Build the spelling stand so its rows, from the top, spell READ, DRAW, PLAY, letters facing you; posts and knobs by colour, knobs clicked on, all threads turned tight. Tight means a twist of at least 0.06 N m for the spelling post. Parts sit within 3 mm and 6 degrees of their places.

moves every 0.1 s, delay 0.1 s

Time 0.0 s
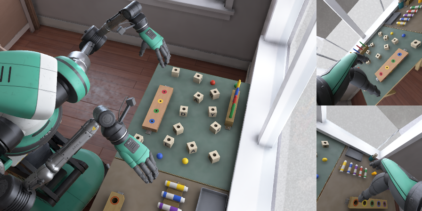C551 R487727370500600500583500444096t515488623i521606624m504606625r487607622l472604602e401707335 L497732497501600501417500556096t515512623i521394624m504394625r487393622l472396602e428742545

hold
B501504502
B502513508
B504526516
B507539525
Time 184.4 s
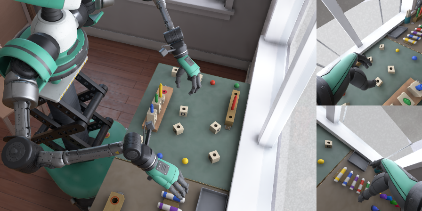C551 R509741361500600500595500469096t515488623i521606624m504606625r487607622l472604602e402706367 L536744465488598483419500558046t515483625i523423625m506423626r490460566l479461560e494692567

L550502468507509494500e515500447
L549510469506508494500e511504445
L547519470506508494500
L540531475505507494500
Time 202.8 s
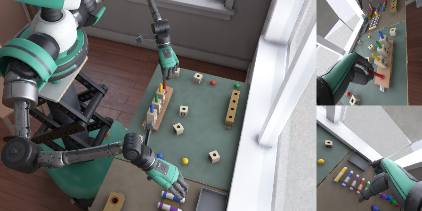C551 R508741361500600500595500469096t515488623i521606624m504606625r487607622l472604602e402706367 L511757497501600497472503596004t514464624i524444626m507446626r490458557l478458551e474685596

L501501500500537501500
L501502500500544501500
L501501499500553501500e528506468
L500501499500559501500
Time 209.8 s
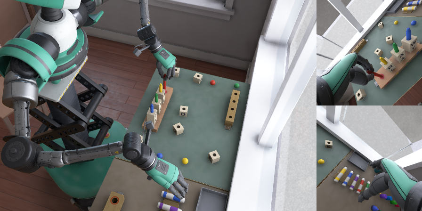C551 R508741361500600500595500469096t515488623i521606624m504606625r487607622l472604602e402706367 L511757497500600501427499568004t515465624i524447625m507445625r490460558l479460553e475690595

L500500500499542500500
L501500500499542500500t500482494r499499499l500499499
L501500499499543501500
L501500499500543501500e515498486
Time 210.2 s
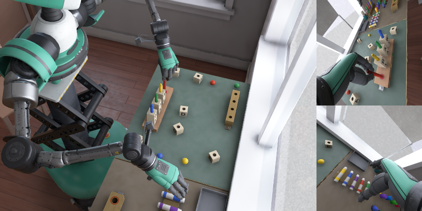C551 R508741361500600500595500469096t515488623i521606624m504606625r487607622l472604602e402706367 L511757497501600501470499596004t515464624i524447625m506445625r490459557l479459552e474689596

L501500499500547501500r500498499
L500500500500554500500e525501472
L500500499499559501500
L500500499500561501500e530503457
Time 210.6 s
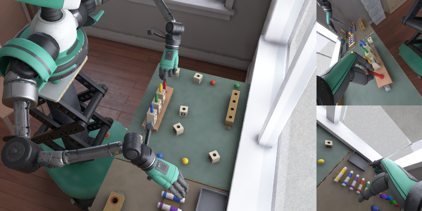C551 R508741361500600500595500469096t515488623i521606624m504606625r487607622l472604602e402706367 L511757498502600501545499590004t515464625i524446625m506445626r490457556l478459551e485690584

L500500499500561501500
L500500499500561501500e525500450
L499500500501560501500
L499500500501560500500
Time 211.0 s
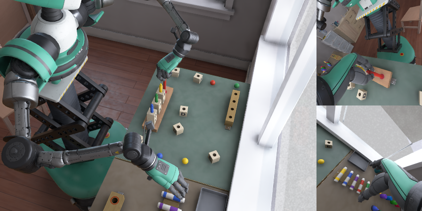C551 R509741361500600500595500469096t515488623i521606624m504606625r487607622l472604602e402706367 L511757498501600499596500527004t515464625i524446625m506445626r490457556l478459551e494691566

L499500500501561500500e512496458
L499500500501561500500t499484494i498507497m500508496
L499500500502553500500t499493498i499503499m500504498
L499500500502542500500t500501500i500499500m500499500e503494481
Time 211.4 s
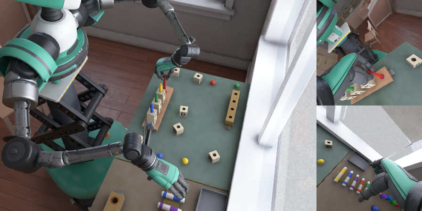C551 R509741361500600500595500469096t515488623i521606624m504606625r487607622l472604602e402706367 L511758498501600499585499447004t515464625i524446625m506445626r490457556l478459551e498689552

L500500500501526500500i500499500
L499500500501512500500t500501500i500498500m500498500
Lt500501500i500498500m500497500
Lt500503500i500496500m500496500
